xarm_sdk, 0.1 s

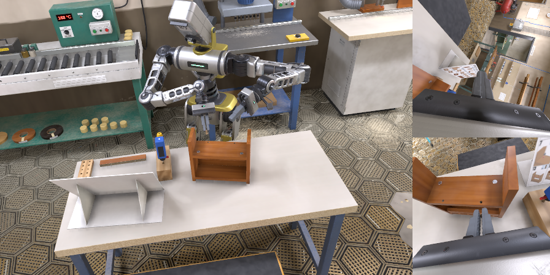R 366 145 216, 60 37 -71, 52 -86 0, 6. L 505 336 412, 84 -41 -36, 34 -13 93, 0. Base. Camera 1552 734 1194, -71 -35 -62, -40 91 -7
right.set_servo_cartesian([366.4, 144.8, 216.2, -179.8, -45.0, 31.0])
right.set_gripper_position(48)
left.set_servo_cartesian([505.0, 336.4, 412.5, 111.3, 1.6, 64.7])
left.set_gripper_position(0)
base.move(0.0, 0.0, 0.0)

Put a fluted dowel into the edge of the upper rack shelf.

right.set_servo_cartesian([376.0, 149.9, 215.2, -179.6, -44.8, 31.0])
right.set_gripper_position(0)
